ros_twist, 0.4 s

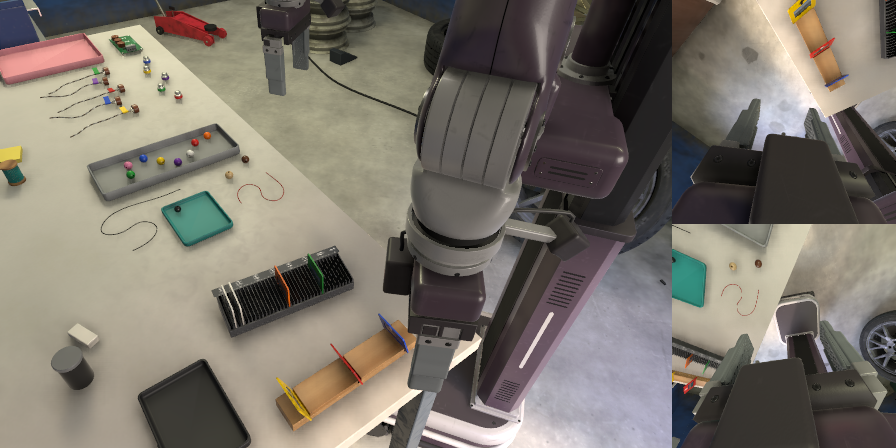R 409 58 188, 0 0 -100, 0 -100 0, 94. L 76 513 185, -2 5 -100, 18 -98 -6, 63. Camera 85 765 559, 23 -69 -69, -94 -33 2

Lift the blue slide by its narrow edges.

right_twist: {linear: {x: 0.000, y: 0.000, z: 0.000}, angular: {x: 0.00, y: 0.00, z: 0.00}}
right_gripper: {position: 0.094}
left_twist: {linear: {x: 0.046, y: -0.197, z: -0.081}, angular: {x: 0.26, y: -0.25, z: 0.98}}
left_gripper: {position: 0.063}
